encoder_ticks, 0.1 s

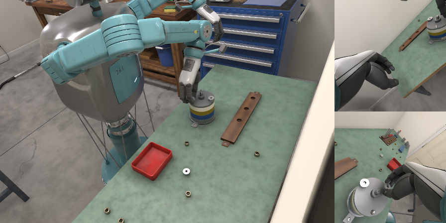R joints 125 5 -117 85 111 -106 169, 488 -108 107, 0 0 -100, -17 -99 0, 16, tips 14 31 124, 24 62 125, 7 61 125. L joints 120 66 -91 130 77 -74 53, 468 226 168, 0 0 -100, -97 25 0, 27, tips 15 -26 125, 23 -68 126, 6 -68 126. Torso joints 234. Base. Camera 722 -700 606, -38 66 -65, 91 39 -14
3473,2107,718,3012,3308,838,3968,16,14,31,124,24,62,125,7,61,125,3416,2798,1009,3529,2928,1208,2653,27,15,-26,125,23,-68,126,6,-68,126,234,0,0,2048

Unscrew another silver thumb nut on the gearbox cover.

3473,2108,718,3014,3307,838,3967,0,16,42,121,23,59,124,7,58,124,3416,2798,1009,3529,2928,1207,2653,27,15,-25,125,23,-68,126,6,-67,126,234,0,0,2048
